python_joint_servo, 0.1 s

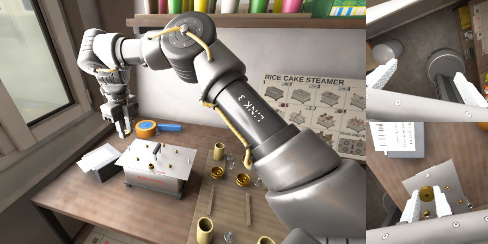R joints 121 5 -127 61 -76 43 -67, 631 -161 204, 0 0 -100, 47 -88 0, 26. L joints -9 134 30 126 -72 44 155, 357 395 282, 0 0 -100, 10 -99 0, 110. Torso joints 603. Base. Head -34 32. Camera 120 -52 541, 70 -48 -52, -56 -83 0
right.servo_j([2.110, 0.079, -2.218, 1.063, -1.331, 0.751, -1.169])
right.gripper.move(0.026)
left.servo_j([-0.154, 2.347, 0.523, 2.197, -1.253, 0.763, 2.704])
left.gripper.move(0.110)
torso.move(0.603)
base.move(0.000, 0.000, 0.000)
head.move(-0.600, 0.553)

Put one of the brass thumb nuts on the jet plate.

right.servo_j([2.113, 0.088, -2.210, 1.078, -1.332, 0.744, -1.163])
right.gripper.move(0.000)
left.servo_j([-0.150, 2.347, 0.525, 2.201, -1.253, 0.765, 2.707])
base.move(0.000, 0.000, -0.002)
